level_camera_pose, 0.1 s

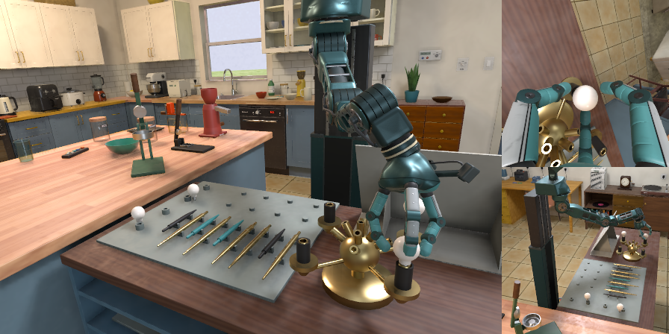R 242 309 471, -16 86 -48, -95 -26 -15, 53, tips 0 -35 153, 31 18 153, -30 17 152. Base. Camera 481, -2 31 95, 100 6 0
R560577368484586452405474485053t500500500i500500500m500500500 B500500500

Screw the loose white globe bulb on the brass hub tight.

R560577368498587451412475460053
